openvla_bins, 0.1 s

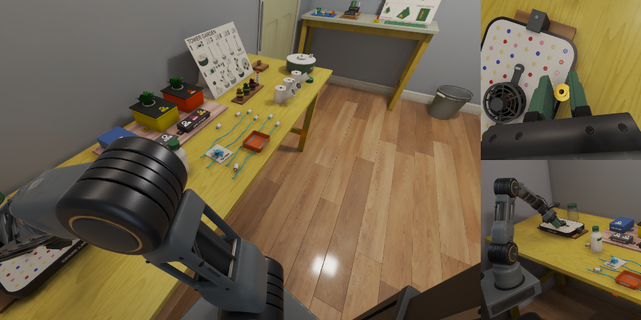R -401 156 565, 2 12 99, 100 2 -2, 22. Base. Camera 588, 0 -72 -69

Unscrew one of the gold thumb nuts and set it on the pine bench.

138 133 123 106 131 133 44 128 128 128
